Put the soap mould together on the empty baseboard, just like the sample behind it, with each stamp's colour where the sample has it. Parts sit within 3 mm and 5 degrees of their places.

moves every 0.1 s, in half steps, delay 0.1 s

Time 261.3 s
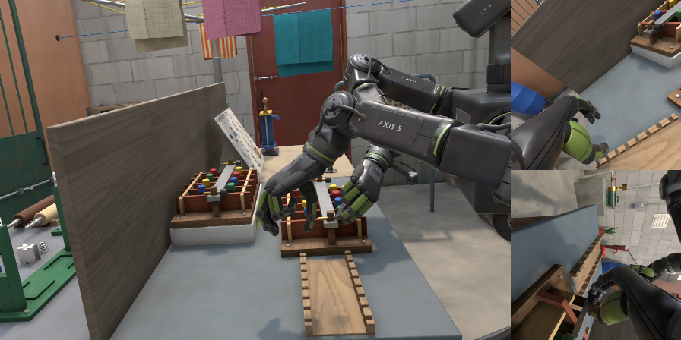C514 R543588474427568507492503400011t515533625i524560626m506559625r490543556l478542550e578511559 L509571427500600501600500490044t515483625i524423626m506424625r490460566l479460559e578536362

hold
hold
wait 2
R502498504
hold
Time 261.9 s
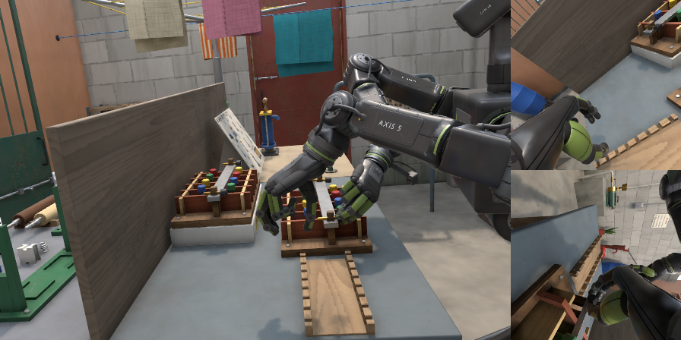C514 R543588474427568507492503400011t515533625i524560626m506559625r490543556l478542550e578511559 L509571427500600501599501490044t515483625i524423626m506424625r490460566l479460559e578536362

hold
Rt501510497i499493498m500497499
R502498502t500503499i500498499m500499499
Rt500499500i500501500m500501500
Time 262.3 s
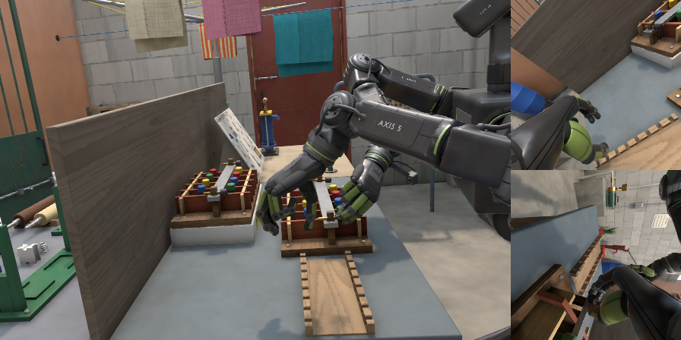C514 R543588474427568507493503400012t515533625i524560626m506559626r490543556l478542550e578511559 L509571427500600501600501490044t515483625i524423626m506424625r490460566l479460559e578536362

Rt500497500i500503500m500503500
Rt500495500i500505500m500505500
Rt500495500i499505500m500506500r500498504l500498504
Rt500497500l500499503
